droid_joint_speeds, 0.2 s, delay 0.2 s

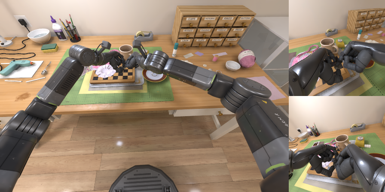R joints 80 22 -79 83 -137 37 -82, 646 71 115, 9 78 -62, 99 -11 0, 0, tips 21 44 81, 18 48 125, 6 44 74, -10 40 66, -22 39 59. L joints 63 27 -42 83 59 -60 39, 649 75 99, -2 -57 -82, -99 11 -5, 15, tips 17 -24 107, 18 -65 107, 6 -43 71, -10 -41 62, -21 -39 56. Torso joints 192. Camera 149 -4 516, 59 -4 -81, -5 -100 1

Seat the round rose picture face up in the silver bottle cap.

[-0.01, 0.05, 0.00, 0.05, 0.00, 0.00, 0.00, 1.00, 0.000, 0.000, 0.000, 0.000, 0.000, 0.000, 0.000, 0.000, 0.000, 0.000, 0.000, 0.000, 0.000, 0.000, 0.000, 0.00, 0.00, 0.00, 0.00, 0.00, 0.00, 0.00, 0.87, 0.000, 0.000, 0.000, 0.000, 0.000, 0.000, 0.000, 0.000, 0.000, 0.000, 0.000, 0.000, 0.000, 0.000, 0.000, 0.000]
